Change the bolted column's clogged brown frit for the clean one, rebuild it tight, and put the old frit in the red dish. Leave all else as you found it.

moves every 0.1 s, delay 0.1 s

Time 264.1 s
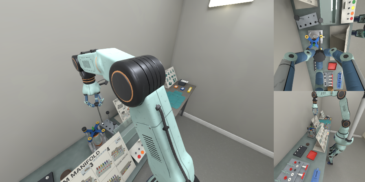C532 R438590357501600500524500403023t500480646i517510646m484509646e502522298

R500510497
R500504500500499500500
hold
hold
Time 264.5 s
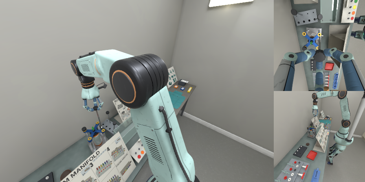C532 R438594355500600500529500404023t500480646i517510646m484509646e502522297

R501506500
R501512501
R501514501501500500500
R501513500
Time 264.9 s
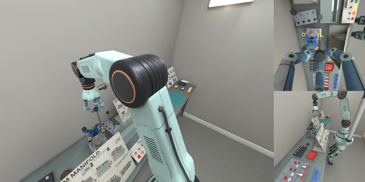C532 R438597355500600500529500404023t500480646i517510646m484509646e502522297

R500510500
R500508500
R500508500
R500508500
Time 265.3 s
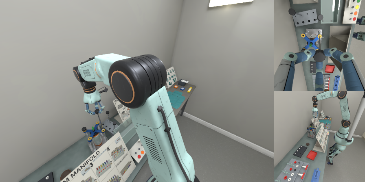C532 R438602355500600501529501404023t500480646i517510646m484509646e502522298

R499504500
R498501500
R499502500
R500505500
